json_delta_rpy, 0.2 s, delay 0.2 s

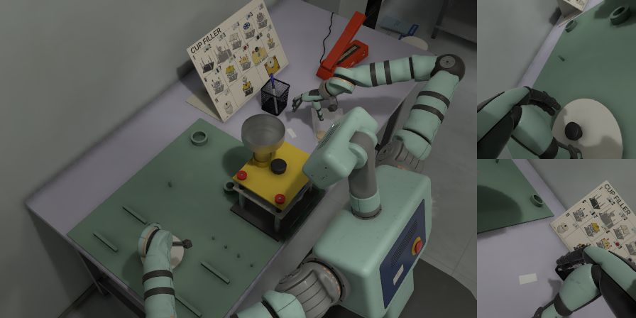R 487 -368 861, -1 0 -100, 98 17 -1, 81, tips 13 -10 103, 18 89 104, 3 90 105. L 556 285 816, 0 0 -100, -87 50 0, 61, tips 13 -3 104, 20 -76 105, 6 -76 105. Base. Camera -29 643 1993, 40 -49 -78, -78 -62 -1

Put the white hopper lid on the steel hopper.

{"left": {"position": {"x": 0.5, "y": 0.5, "z": -2.8}, "grip": 0.71, "thumb": {"thumb_x": 0.0, "thumb_y": -3.2, "thumb_z": 0.0}, "index": {"index_x": 0.0, "index_y": 3.2, "index_z": 0.0}, "middle": {"middle_x": -1.0, "middle_y": 3.2, "middle_z": 0.0}}}
